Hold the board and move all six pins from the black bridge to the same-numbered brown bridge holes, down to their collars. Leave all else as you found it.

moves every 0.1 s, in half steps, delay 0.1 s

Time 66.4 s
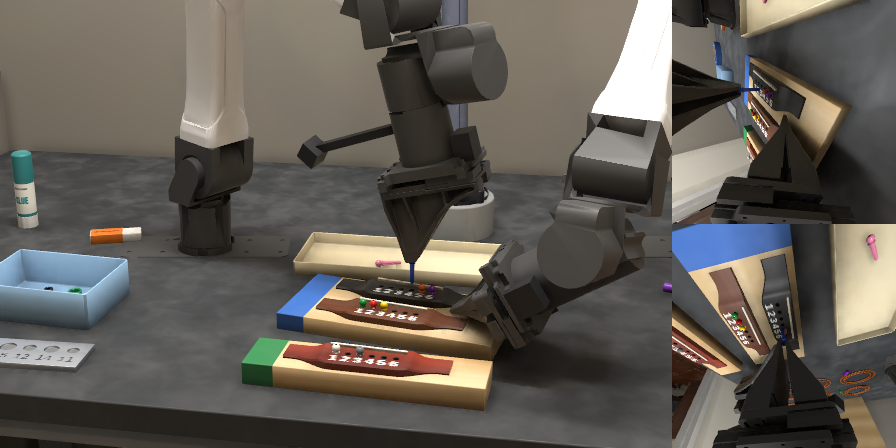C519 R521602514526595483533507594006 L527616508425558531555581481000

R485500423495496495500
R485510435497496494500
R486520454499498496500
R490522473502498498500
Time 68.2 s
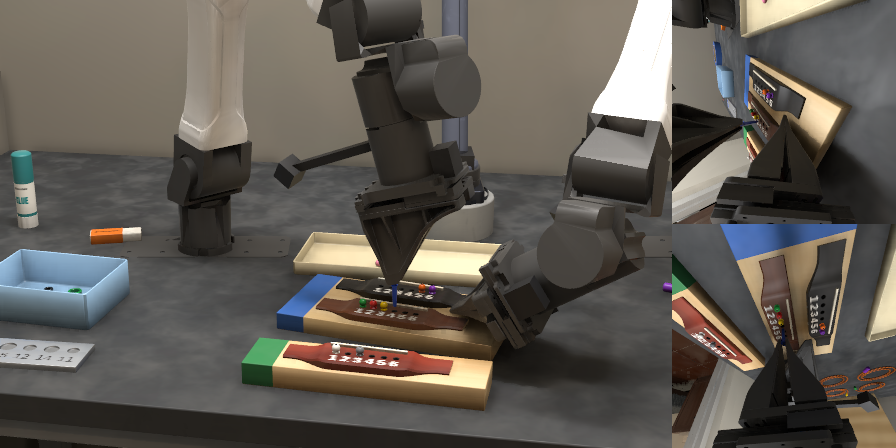C519 R516604503527595482535508593006 L527616508425558531555581481000

R504524501
R502514502
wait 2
R500520500502502502500
R495528497501504504500
R490540499501502506500
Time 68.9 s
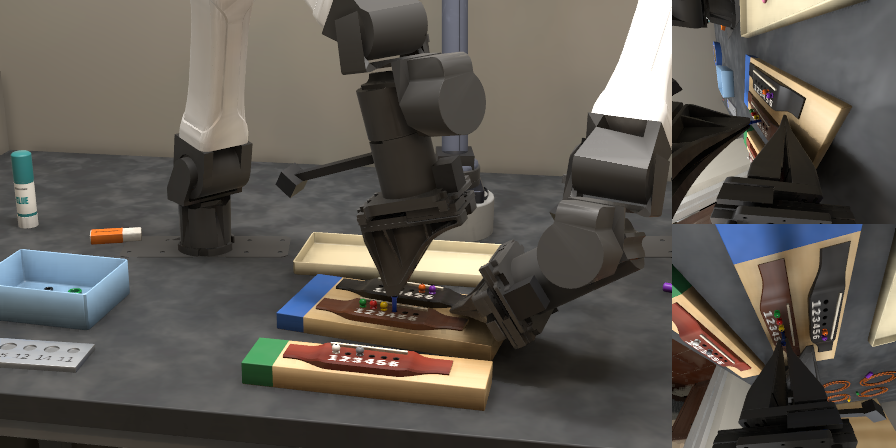C519 R516606503525595483534507594006 L527616508425558531555581481000

R482552502505502509500
R477558509508500511500
R472560516512500514500
R465560525515500518500
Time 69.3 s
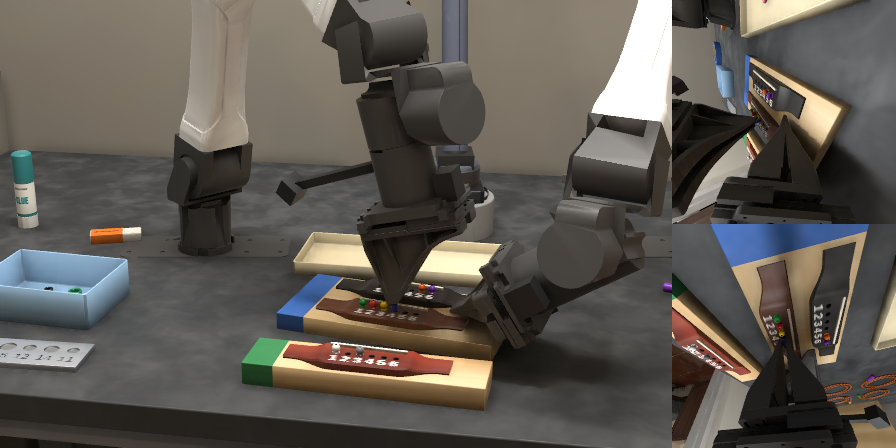C519 R516609503525595483535507594006 L527616508425558531555581481000

R460564530519500520500
hold
R458556530
hold
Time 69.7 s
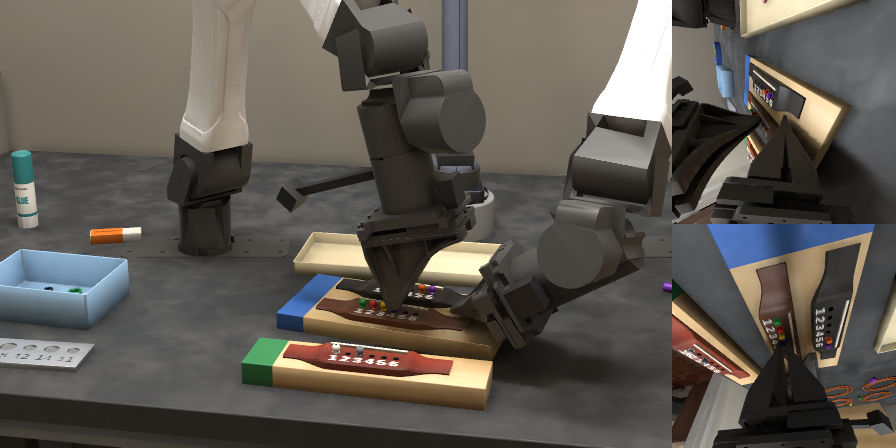C519 R516610503525595484534507594006 L527616508425558531555581481000

hold
R474530518510500513500
R489510508503500506510
R491506507503500504507
R493504507
hold
R493502507
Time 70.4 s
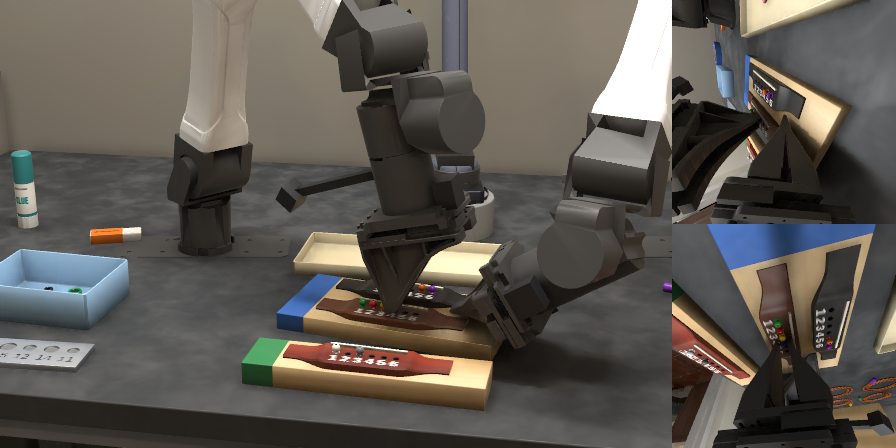C519 R516610503525596484534507594013 L527616508425558531555581481000

R495488505502500502500
R499470504500502500500
R505462505497504496500
R515456510493506495500
R527464523491508491500
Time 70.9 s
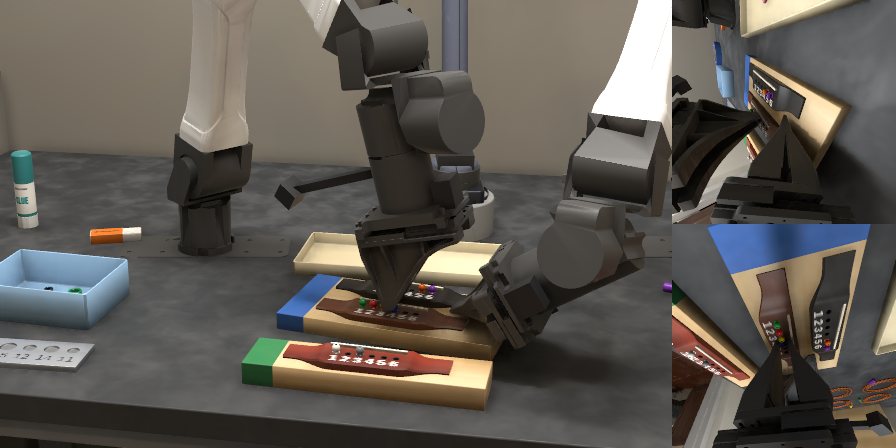C519 R516609504524596484535507594013 L527616508425558531555581481000

R541474537490506489500
R547488550490504489500
R544500555
R531504548495502495500
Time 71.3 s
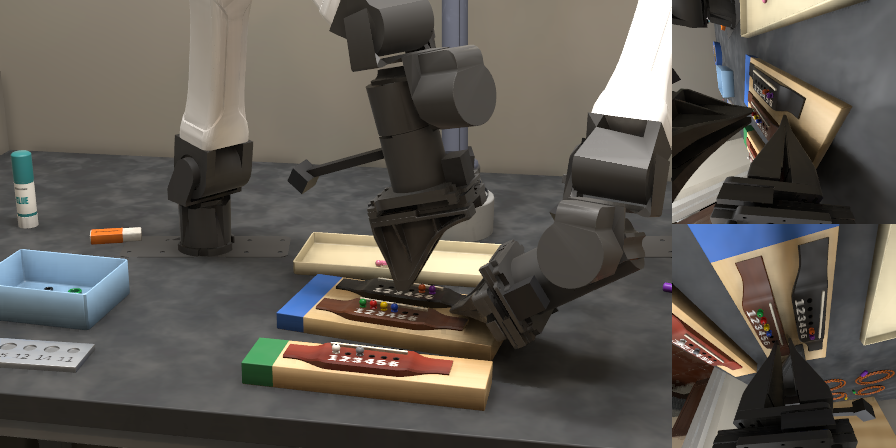C519 R521606509528594481535508593013 L527616508425558531555581481000

R523500535
R512494516495502495500
R507492505
R502494500496500499500
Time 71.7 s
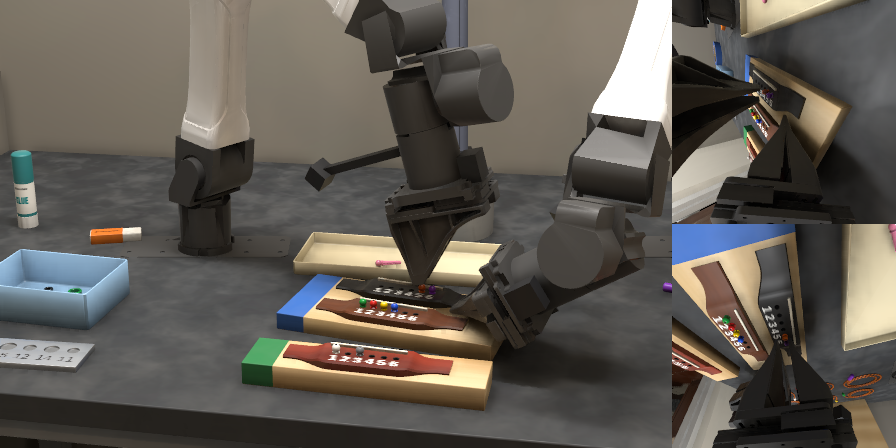C519 R525607515528594482534508594013 L527616508425558531555581481000

R500498500498500500500
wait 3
R504504497
R507510495
R507516495500500500500
R505520495502500502500
R504524497503500504500
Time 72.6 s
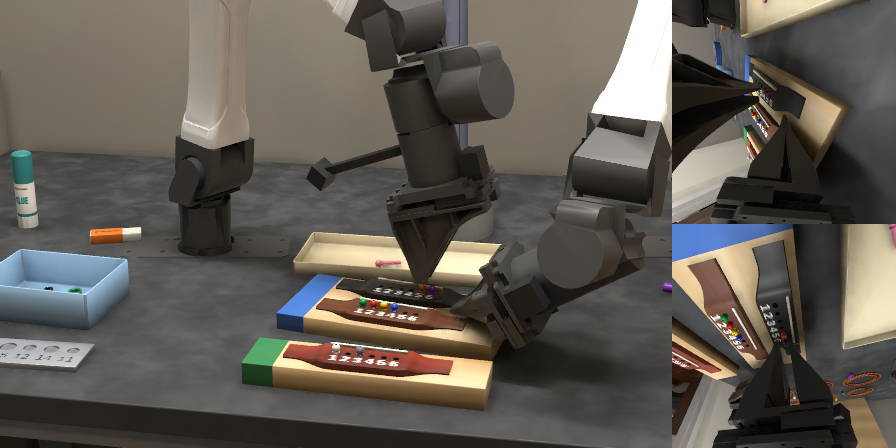C519 R525608515529594482534508594013 L527616508425558531555581481000

R500526500503500506500
R498520500503500506500
R498514500
R498508500
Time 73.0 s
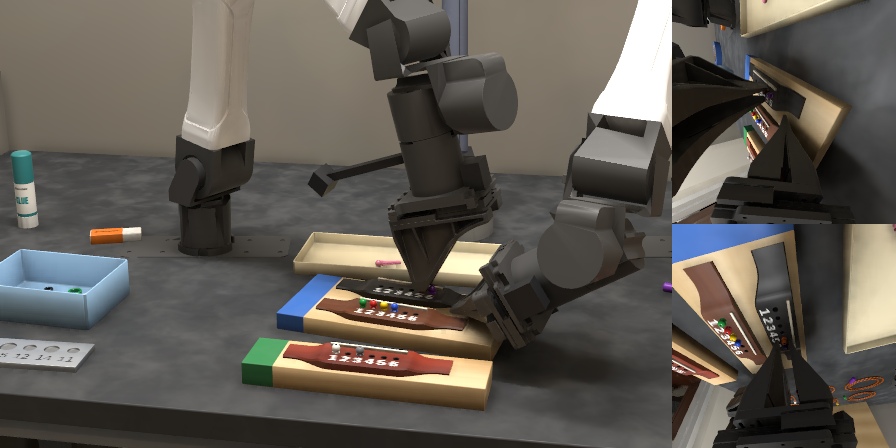C519 R525610515527595483534507594013 L527616508425558531555581481000

R498500500500500502500
R500500500500500500500
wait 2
R500500500500500500497
R500500500500500500497
R500500500500500500497
hold
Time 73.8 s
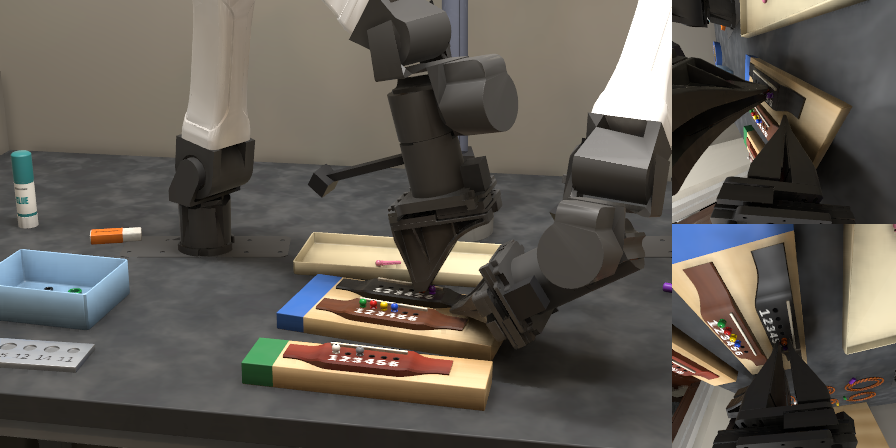C519 R525610515527595483534507594006 L527616508425558531555581481000

R500500500498500500497
hold
R500496498
R504478497497500496506
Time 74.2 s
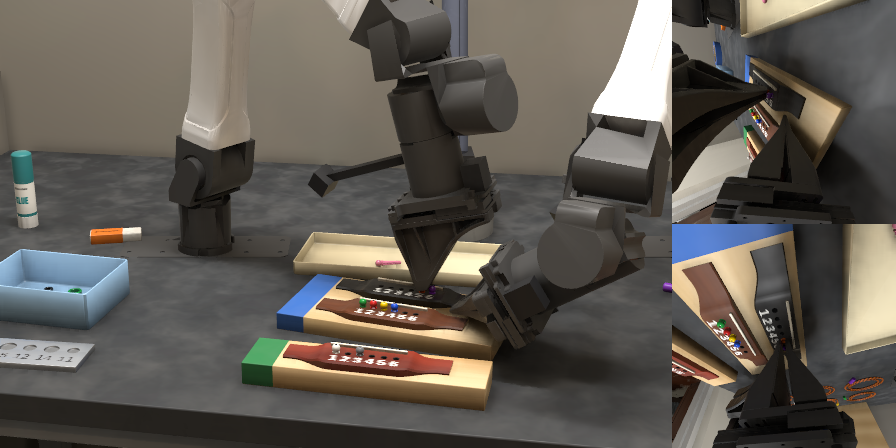C519 R525610515527595483534507594006 L527616508425558531555581481000

R508458497497500492500
R506446499
R505438503499498494500
R499436506499498496500
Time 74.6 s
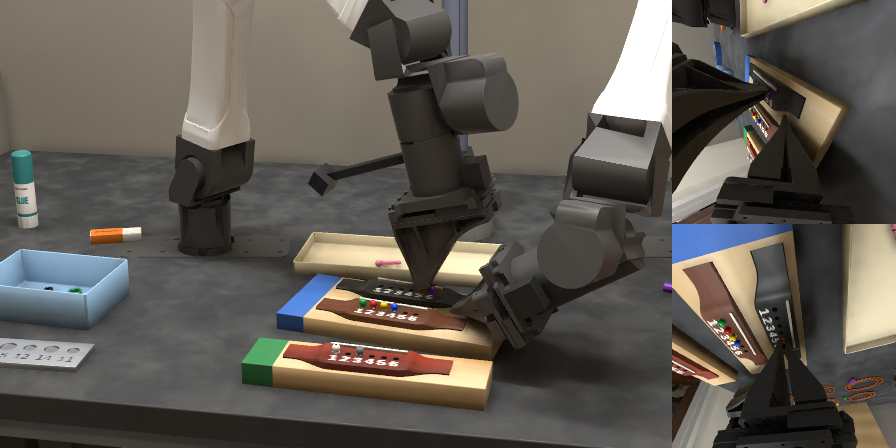C519 R525609515527595484534506594006 L527616508425558531555581481000

R495440507502498500500
R485454496499498504500
R479474483497498508500
R481488462497496505500
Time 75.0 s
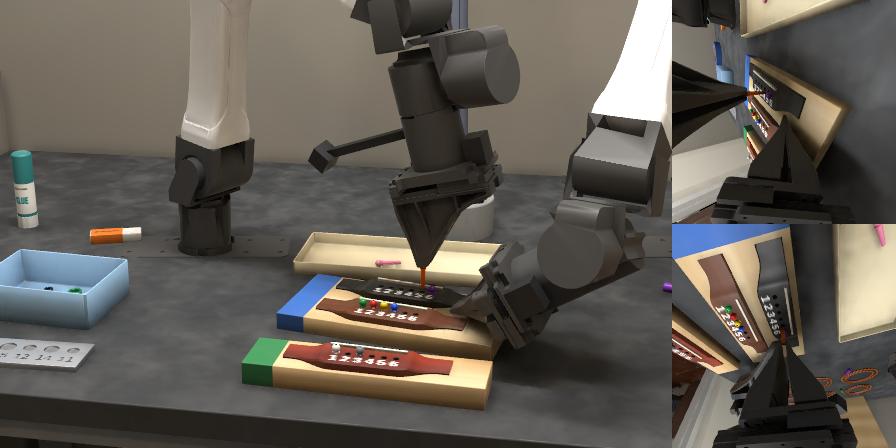C519 R525602515527595483534507594006 L527616508425558531555581481000

R486492443496494499500
R488494425495496495500
R488502425495496495500
R486514443499498496500
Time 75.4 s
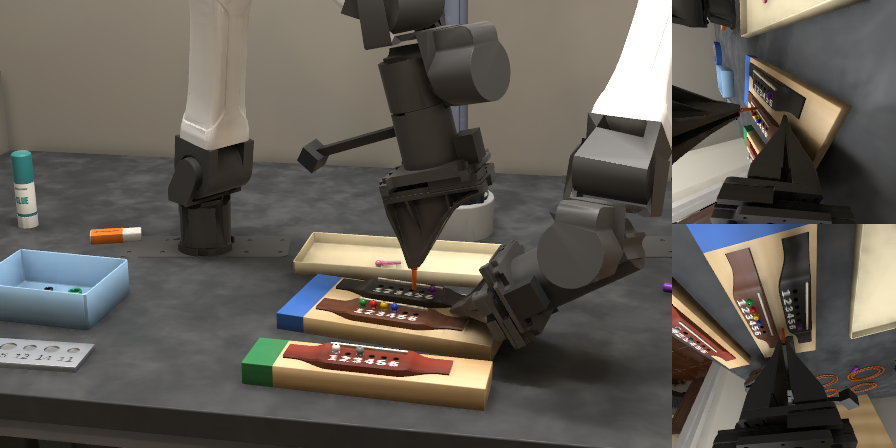C519 R521602506527595481535509593006 L527616508425558531555581481000

R485524464502498498500
R491522481502498500500
R499516490
R502506498
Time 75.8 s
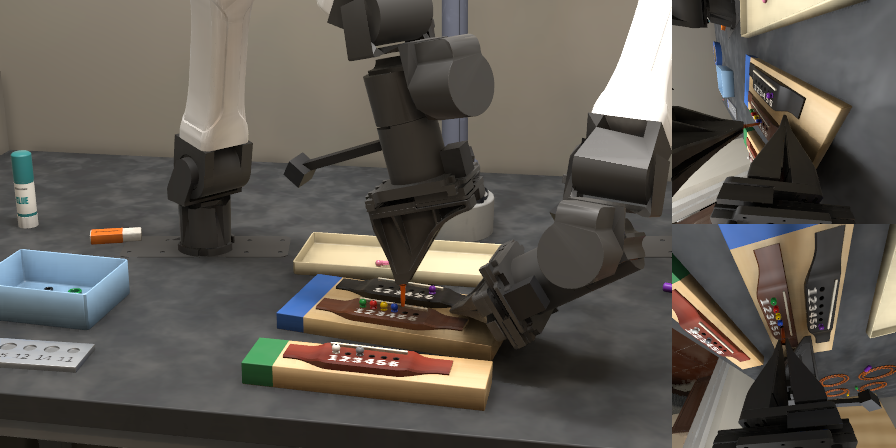C519 R519603502527594481535509593006 L527616508425558531555581481000

R502498500500498500500
hold
R502498500
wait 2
R508496499499500496500
R512498498499498494500
R512506498501498496500
R510516499504498497500
R508526499506498501500
R506534501509500505500
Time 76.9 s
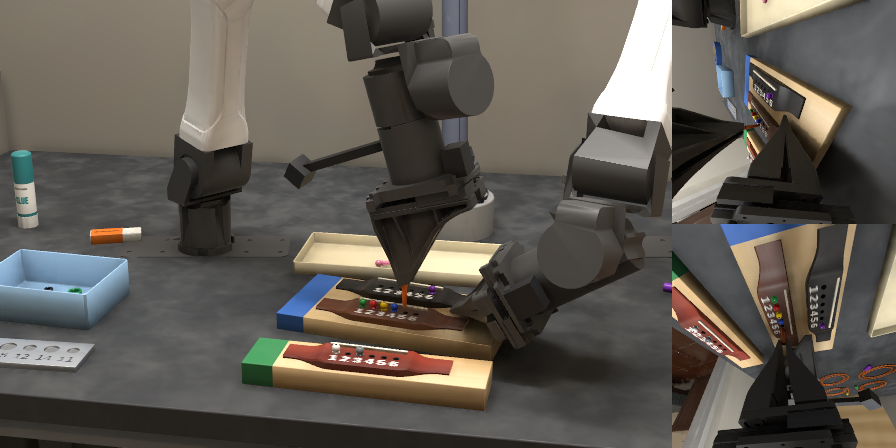C519 R519603502527594481535509593006 L527616508425558531555581481000

R504534501
hold
hold
hold
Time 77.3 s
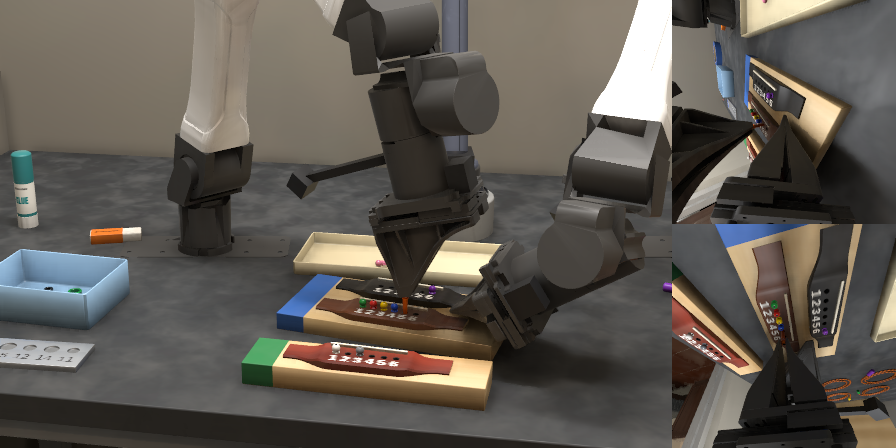C519 R519606502526595483535508594006 L527616508425558531555581481000

R500518498500500502500
R497528494499500504500
R490540497501500506500
R482550502505500509500
R477558507508500513500
R472562516512500514500
R465562523515500518500
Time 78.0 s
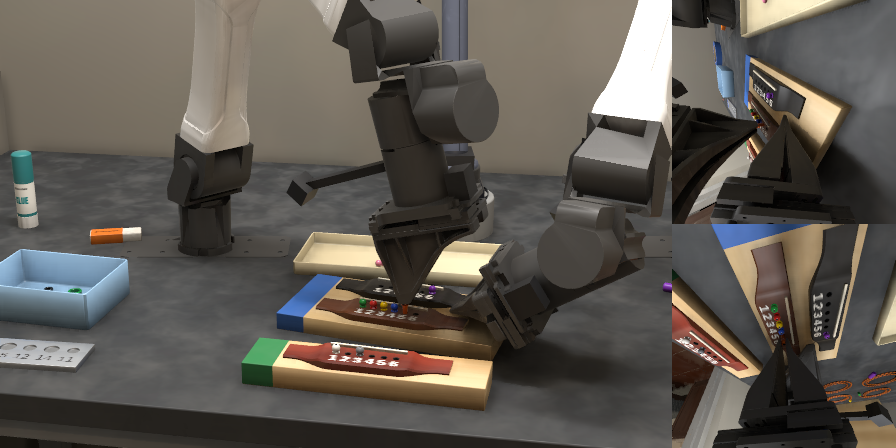C519 R519609502525595483535508594006 L527616508425558531555581481000

R458566530519500520500
R458564530
hold
R456554530
